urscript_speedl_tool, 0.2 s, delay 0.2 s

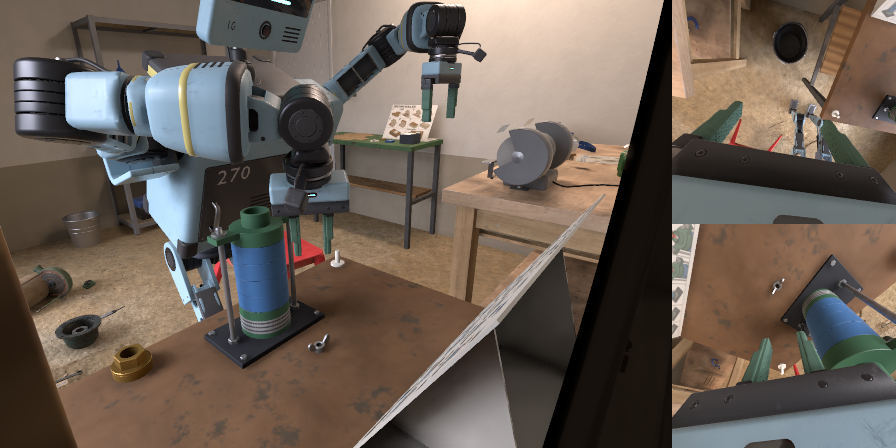R -43 238 555, -2 97 24, -99 1 -10, 36. L 256 73 978, 0 100 0, -68 0 -73, 110. Base. Camera 422, -1 34 94, 100 2 0

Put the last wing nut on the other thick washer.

speedl(in_tool([0.093, -0.008, 0.199, 0.26, -0.26, 0.68]), a=5) # right
rq_move(172) # right
speedl(in_tool([0.000, 0.000, 0.000, 0.00, 0.00, 0.00]), a=5) # left
rq_move(0) # left
set_base([0.000, 0.000, 0.00])
